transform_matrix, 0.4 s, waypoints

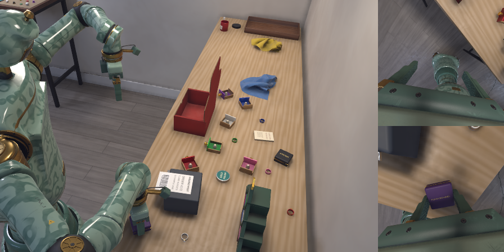R 373 -281 19, 0 -1 -100, 7 -100 1, 56. L 380 158 226, 0 0 -100, 0 -100 0, 110. Base. Camera 333 -824 854, 25 73 -64, 96 -29 4
right matrix: 0.997 0.075 0.001 0.373 0.075 -0.997 -0.008 -0.281 0.000 0.008 -1.000 0.019; gripper: 0.056
left matrix: 1.000 0.000 -0.001 0.380 0.000 -1.000 0.000 0.158 -0.001 0.000 -1.000 0.226; gripper: 0.110
base: 0.000 0.000 0.000

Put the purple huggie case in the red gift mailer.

right matrix: 0.997 0.075 0.001 0.373 0.075 -0.997 -0.007 -0.280 0.001 0.008 -1.000 0.039; gripper: 0.049
left matrix: 1.000 0.000 -0.001 0.380 0.000 -1.000 0.000 0.158 -0.001 0.000 -1.000 0.225
